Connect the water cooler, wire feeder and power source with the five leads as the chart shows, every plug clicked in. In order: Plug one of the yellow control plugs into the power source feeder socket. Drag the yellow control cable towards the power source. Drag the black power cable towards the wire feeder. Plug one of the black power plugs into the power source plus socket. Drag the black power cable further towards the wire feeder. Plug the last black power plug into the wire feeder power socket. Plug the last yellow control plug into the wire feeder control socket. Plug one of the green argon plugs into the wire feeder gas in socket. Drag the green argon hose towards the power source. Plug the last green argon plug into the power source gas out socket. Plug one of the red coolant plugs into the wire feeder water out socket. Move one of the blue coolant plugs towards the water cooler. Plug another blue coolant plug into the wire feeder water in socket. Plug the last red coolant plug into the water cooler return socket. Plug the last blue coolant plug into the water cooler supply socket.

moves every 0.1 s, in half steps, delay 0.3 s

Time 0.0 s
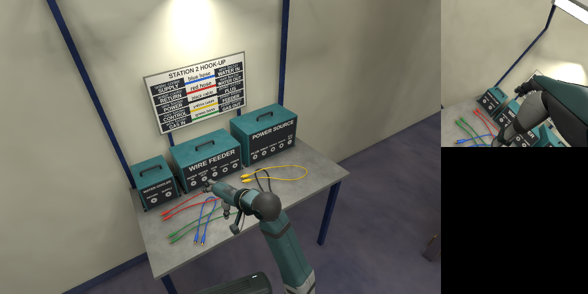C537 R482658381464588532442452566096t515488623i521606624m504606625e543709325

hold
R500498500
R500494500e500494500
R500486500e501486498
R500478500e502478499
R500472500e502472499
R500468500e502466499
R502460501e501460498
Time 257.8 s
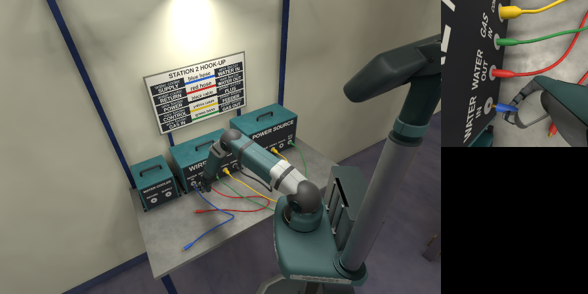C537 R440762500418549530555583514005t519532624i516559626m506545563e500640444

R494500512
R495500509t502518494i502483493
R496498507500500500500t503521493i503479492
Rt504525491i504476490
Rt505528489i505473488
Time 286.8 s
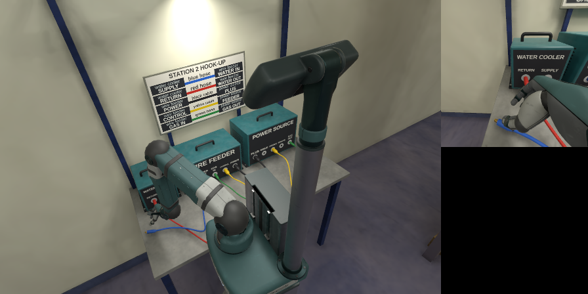C537 R387759442437576484483507598013t515527624i516566624m506543573e432631418

hold
hold
R476518499502496501500
R453538499504490500500
R449548499504490500500
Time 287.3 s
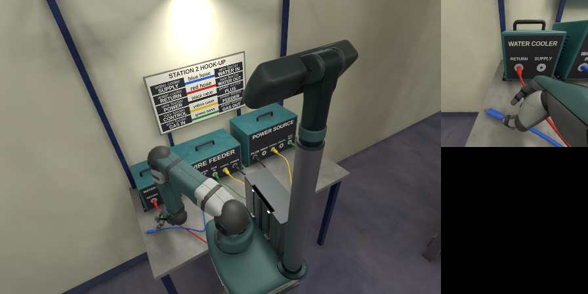C537 R391765442437576485485507599016t515525625i516568625m506543574e432637421

R463544501504492500500
R482540500
R494536499
R500524500
hold
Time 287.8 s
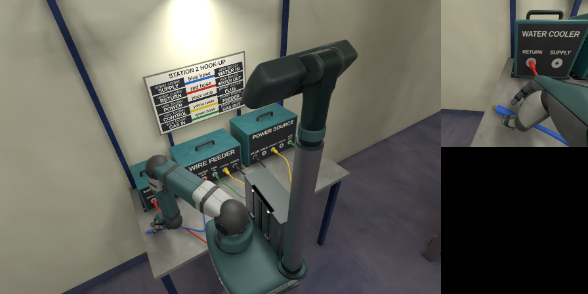C537 R382776442438577484479504598016t515525625i516568625m506543574e427649420

Ri498502500
hold
Rt498506499i498497500
Rt499506500
hold
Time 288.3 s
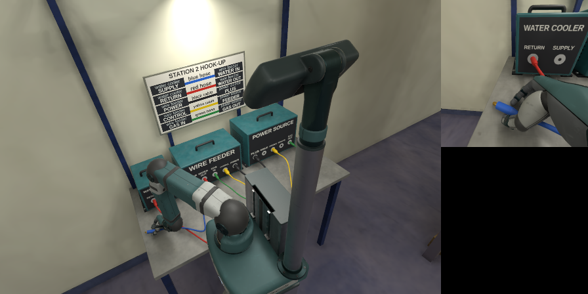C537 R381778442438576484479503598015t516525625i516567625m506543574e427651420

Rt500504500i500496500
Rt500505500i500495500
Rt499505500
R502508496t499505500i499494500
Rt500505498i500493498
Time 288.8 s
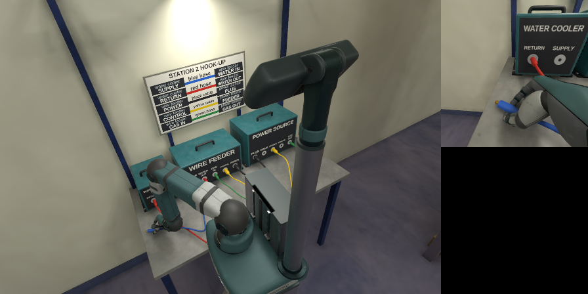C537 R381778442437576484479502598008t516532625i516565626m506543574e427651420

Rt501518493i502480493m500500498
Rt503529487i505469486m500500497
Rt504532484i506467483m500500497
Rt504532485m500500497
R502504496m500500497
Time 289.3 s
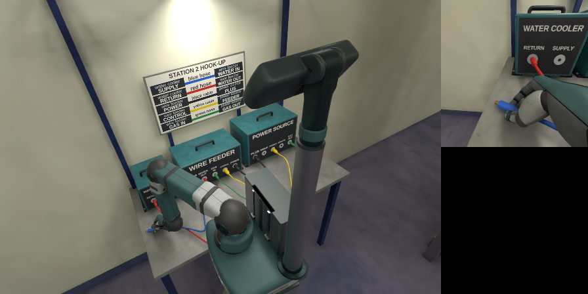C537 R381778442437576484479502598002t516536624i516562625m506543573e427651420

R502488496i506468484m500500497
R504468497m500500497
R507442499500502500500t504529486i506471486m500500497
R513426500t503522491i504477491m500500497
R516420499500502500500t502515495i503484495m500500497
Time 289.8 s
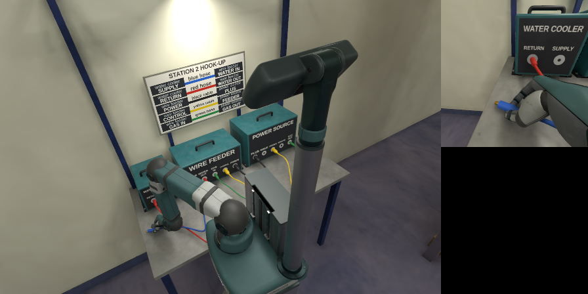C537 R382775442438577484479503598002t515536624i516562625m506544568e427648420

R514426498500502500500t502518493i503482493m500500497
R507454499t502521492i503478491
R503482499t503524490i504474489m500501498
Rt503523490i504476490
Rt502516494i503483494
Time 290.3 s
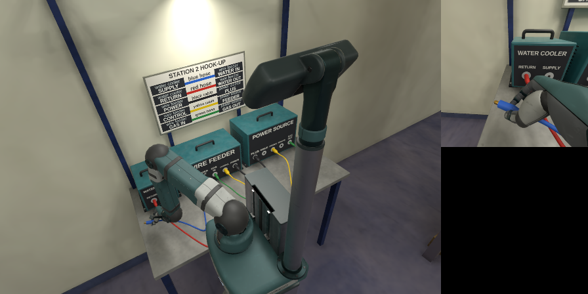C537 R385758442437577485480503598002t515536624i515562625m506544564e432631418

Rt502514495i503485495
hold
R503494508495506502500
R511484519486518506500
R519476530479526510500
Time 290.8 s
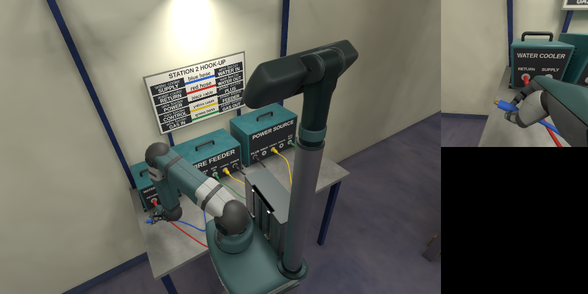C537 R386757442438577485480503598003t515535624i516562625m506545563e432631418

R524480532478530511500
R522486531478530513500
R525492531478530511500
R525496531478530511500
R527502530478530511500
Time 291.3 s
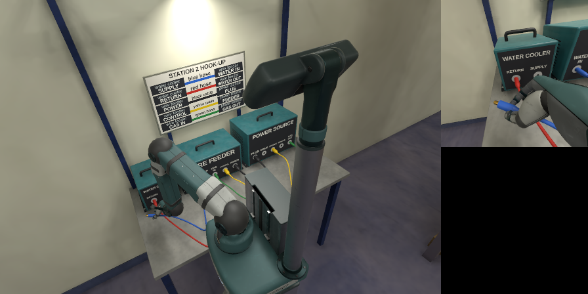C537 R389753449428568487501519598003t515535624i516562625m506545563e437626420

R526504529480530512500
R527506530480530512500
R527508530480530512500t504515496
R527508530480530512500
R528508528480532512500
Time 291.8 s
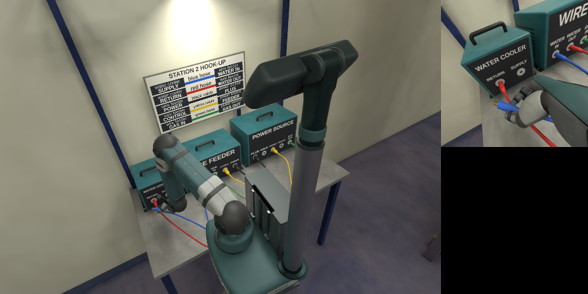C537 R395753456419558496523539589003t514535624i516562625m506545563e440626424

R527508527480532512500
R526506529482532513500
R526506529482532513500
R526508529482532513500
R525510531482532513500
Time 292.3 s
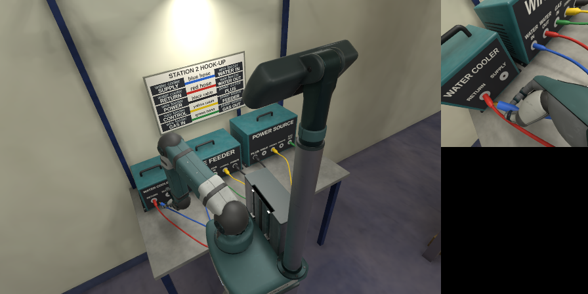C537 R401754464413548510540557572003t515535624i516562625m506545563e443627428

R517514533482530513500
R510520539482530513500
R499526542483528511500
R490530542486522511500t505517494i502483494
R488524532490516506500t505520492i502480492
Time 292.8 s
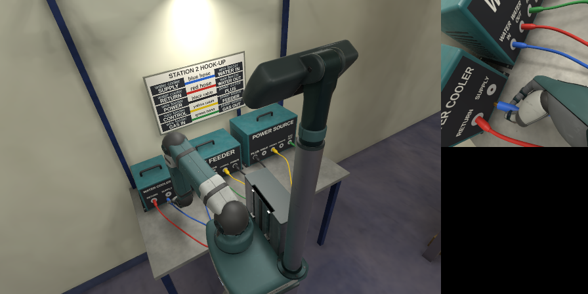C537 R406757473413541527549573548003t515535624i516562625m506545563e446630431

R495512515t505523490i503476491
Rt505526488i504474489
R502500501t504519492i503480492
Rt504513495i502484494m500501500
hold
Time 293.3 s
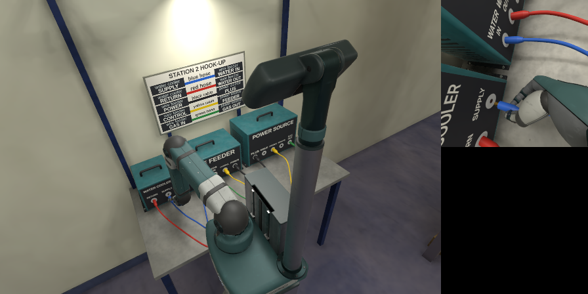C537 R404762479414539534550579536002t516537624i516563626m506545562e445635433

Ri503484495
hold
hold
hold
hold
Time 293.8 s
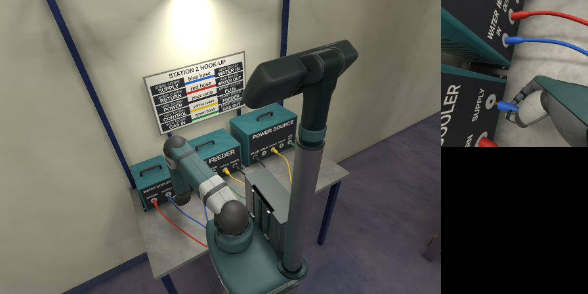C537 R404762480414539534550579537003t516536624i516563625m507545562e445635433

R500498504
R501498507
R498500508
R496500507
R496500507
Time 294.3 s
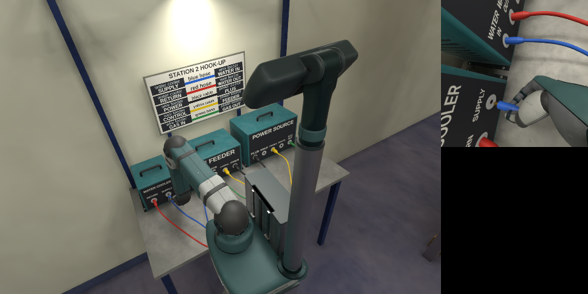C537 R404762480414539534550578537003t517536624i516563626m507545562e445635433

R497500510
R496500512t502514496
R494498512
hold
Rt503516495i502482494
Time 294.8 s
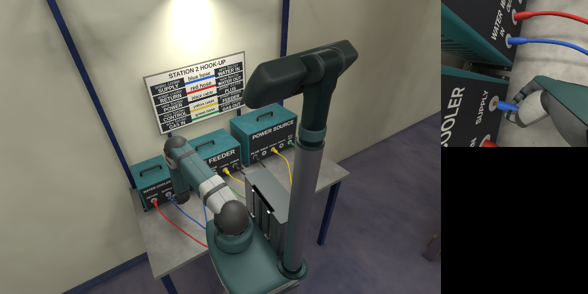C537 R403762483414539534550578537003t516536624i516563626m507545562e446635434

R498500504t504519493i503479492
Rt504522491i504476490
Rt505527488i505471487
R495498504498506504500t506530486i506468485
R492498507495510506500t506531485i505467483
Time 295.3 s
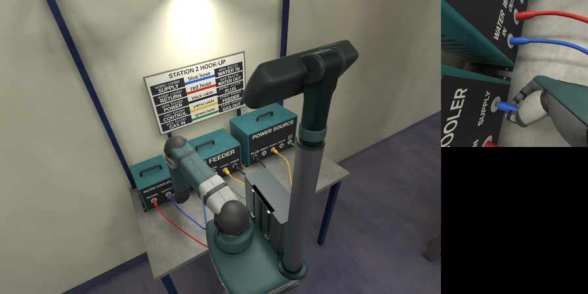C537 R402762483415539534550578536003t515536624i516562625m507545562e446636434

R487496512495508506500t506530485
R487496516498504504500
R486494518
R486494520
R486494520
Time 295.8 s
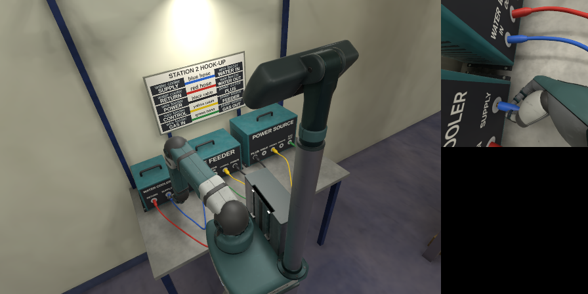C537 R401762484415538537550581531002t514537623i516562625m507546562e445636434

R486494518
R488494514
hold
hold
R495496506
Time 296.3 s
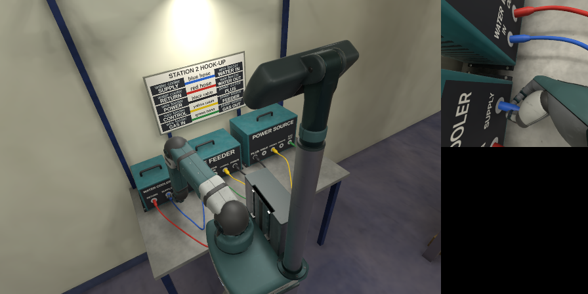C537 R400762485415538537550581531002t514537623i515563625m507546562e445636434

R500498500
R502500496
R503500495
hold
hold
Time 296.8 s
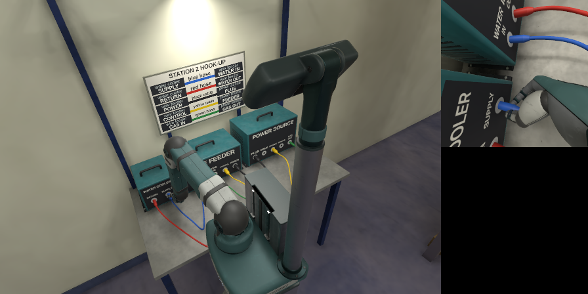C537 R401762485415538537550581531002t515537623i516562625m507546562e445636434

Rt504523490i504475489
Rt501508497i501491497
Rt500499500i500501500
Rt500497500i500503500
Rt500495500i500505500
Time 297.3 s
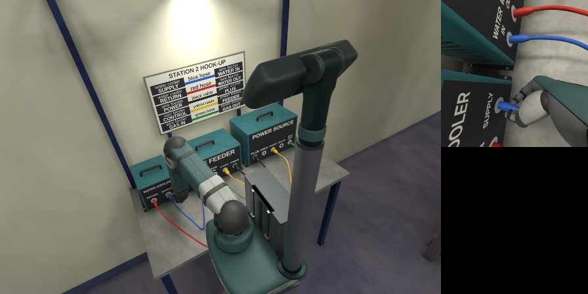C537 R401762485415537537549581532003t516536624i516563625m507546562e445636434

Rt500484500i500513500m500499505
Ri500511500m500499506
Rt499490501i499505500m500500506
Rm500500506
Rm500499505
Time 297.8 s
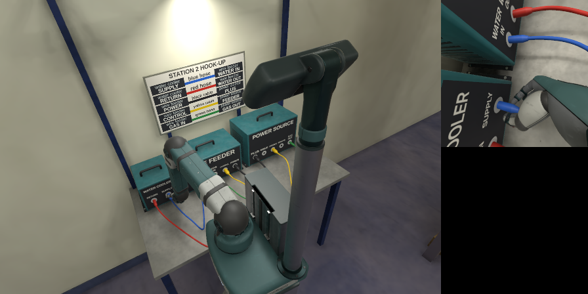C537 R401762485415537537549581532022t516523624i516574626m507545566e445636434

R503496499i500499500m500499504
R515486492500502500500m500499503
R529472483
R537456472500502500500
R538444461
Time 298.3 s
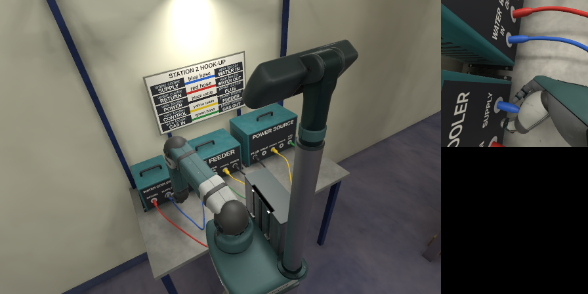C537 R402761484415537538549581532025t515519625i515574625m507544573e446634433

R534438452
R531436448
R528434445500498500500
R528432440
R528432440500496500500
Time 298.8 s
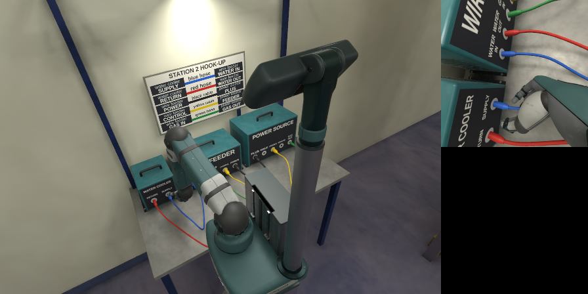C537 R412746474416537539550581531024t515519625i515574625m507543574e451619428

R528432440
R528434440500496500500
R525438443
R515460463
hold
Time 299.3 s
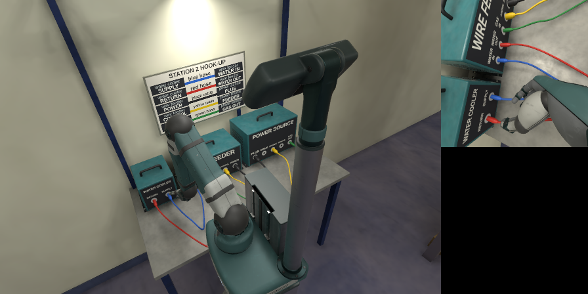C537 R420729459415537537549581532024t515519625i515574625m507543574e459601415

R496500498
hold
hold
hold
hold
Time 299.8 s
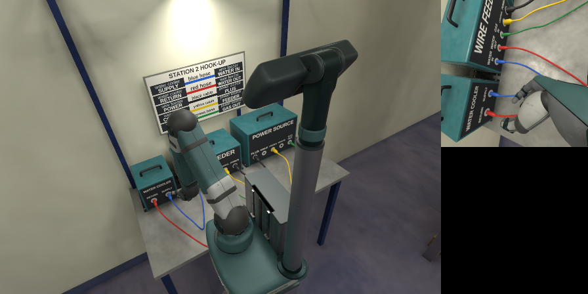C537 R422724454414537536549581532024t515519625i515574625m507543574e462596410

R498500499500500500500
hold
hold
hold
hold
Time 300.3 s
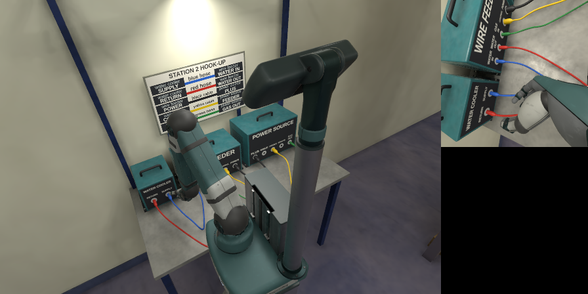C537 R422724454414537536549581533024t515519625i515574625m507543574e462596410

hold
hold
hold
hold
hold
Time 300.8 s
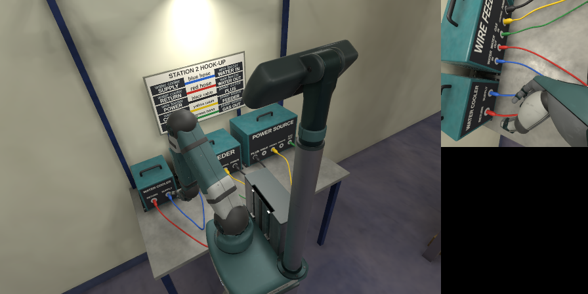C537 R422724454414537536549581533024t515519625i515574625m507543574e462596410

hold
hold
hold
hold
hold
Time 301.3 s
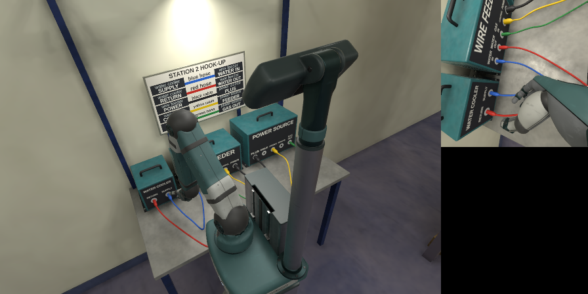C537 R422724454414537536549581533024t515519625i515574625m507543574e462596410

hold
hold
hold
hold
hold
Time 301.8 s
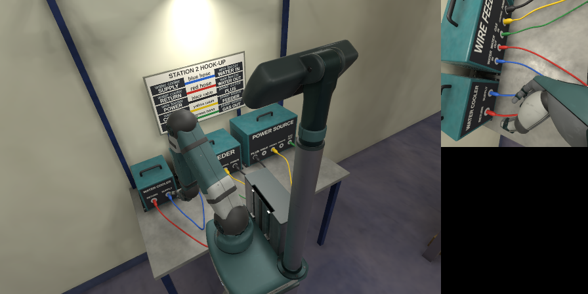C537 R422724454414537536549581533024t515519625i515574625m507543574e462596410

done
